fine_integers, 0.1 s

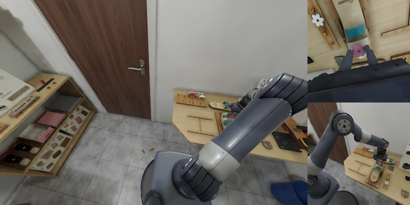R 485 -330 109, 0 0 -100, 2 100 0, 36. Base. Camera 15 165 760, 60 11 -79, 17 -99 0
48493,-33027,10934,327,31373,0,3568,0,0,0

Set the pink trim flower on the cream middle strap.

47799,-32924,10386,185,31465,-24,0,0,1,0
